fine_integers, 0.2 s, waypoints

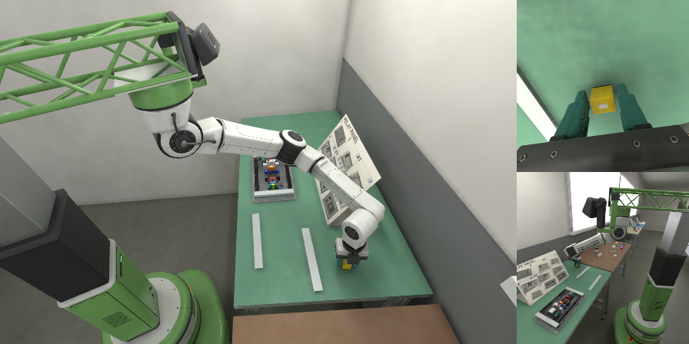R 719 -311 30, 0 0 -100, 87 -50 0, 41. Base. Camera 336 -599 877, 24 69 -68, 91 -40 -9
71907,-31123,3010,-27148,-15704,-13,4070,0,0,0

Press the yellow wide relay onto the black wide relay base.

71886,-31157,3039,-27148,-15714,-20,245,1,-4,0
